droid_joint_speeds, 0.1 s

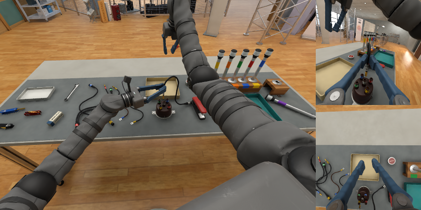R joints 73 13 -1 51 140 128 -45, 771 -390 250, 37 -7 -93, -17 -98 0, 24. L joints 47 5 -57 77 -77 38 -79, 557 -253 185, 10 -99 -2, -100 -10 0, 5. Camera 94 -32 605, 63 -27 -72, -39 -92 0

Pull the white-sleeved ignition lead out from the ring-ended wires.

[0.00, 0.00, 0.00, 0.00, 0.00, 0.00, 0.00, 0.81, -0.02, 0.00, 0.00, -0.02, 0.03, 0.01, -0.06, 1.00]
